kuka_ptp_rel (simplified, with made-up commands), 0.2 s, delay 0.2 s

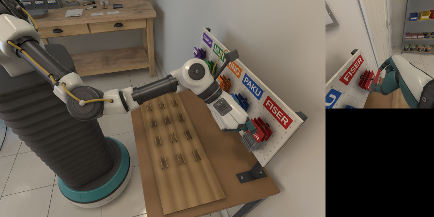R joints 23 51 71 2 -67 116, 490 -732 312, 66 -24 -71, -34 -94 0, 29, tips 15 16 124, 15 75 125, 7 45 62, -10 43 56, -22 42 51. Torso joints 450. Base. Camera 97 -874 716, 38 59 -71, 83 -55 -1

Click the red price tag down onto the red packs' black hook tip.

PTP_REL {A1 2.71, A2 -1.72, A3 -4.21, A4 -1.93, A5 2.66, A6 -1.33}
GRIP(13.3)
